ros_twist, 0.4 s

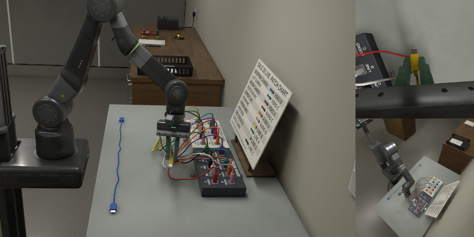R 487 -194 967, -4 -21 -98, -98 20 0, 15. Base. Camera 369 -1478 1664, 9 91 -39, 100 -8 6

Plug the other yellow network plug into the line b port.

twist: {linear: {x: 0.233, y: 0.138, z: 0.103}, angular: {x: 1.20, y: -0.15, z: 0.31}}
gripper: {position: 0.000}
cmd_vel: {linear: {x: 0.000, y: 0.000}, angular: {z: 0.000}}
